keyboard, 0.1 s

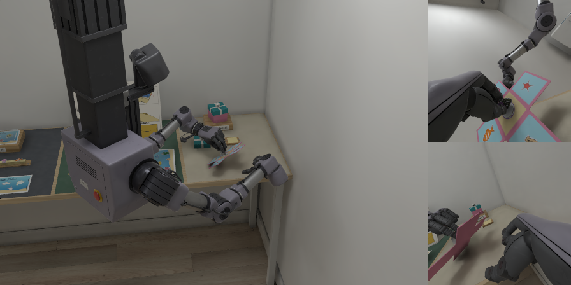R 158 1321 1825, -73 53 43, 46 -8 88, 63, tips 15 5 124, 22 42 64, 5 125 121, -11 38 58, -27 36 55. L 41 1293 1913, 66 70 -29, -46 67 58, 0, tips 15 -41 124, 21 -56 125, 5 -50 125, -12 -43 56, -28 -40 50. Base. Camera 2187, 0 55 84, 100 0 0

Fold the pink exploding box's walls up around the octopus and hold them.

R> a16 r1 w9
